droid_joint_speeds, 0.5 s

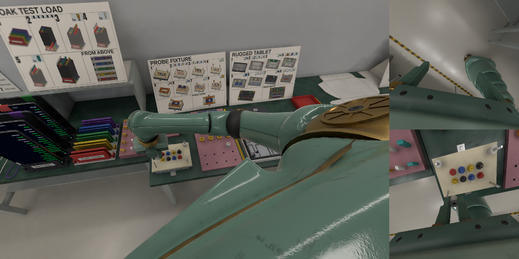R joints 43 22 -61 94 84 -118 126, 417 -104 111, 0 -1 -100, -48 -88 0, 17. L joints -2 103 -19 116 113 -74 45, 322 471 254, 0 0 -100, 0 -100 0, 110. Torso joints 427. Base. Head -38 53. Camera 97 -45 680, 47 -37 -80, -62 -79 0

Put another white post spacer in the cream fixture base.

[0.00, -0.13, -0.02, -0.17, -0.10, 0.08, -0.07, 1.00, 0.00, 0.00, 0.00, 0.00, 0.00, 0.00, 0.00, 0.00, 0.000, 0.000, 0.000, 0.000, 0.00, 0.00]
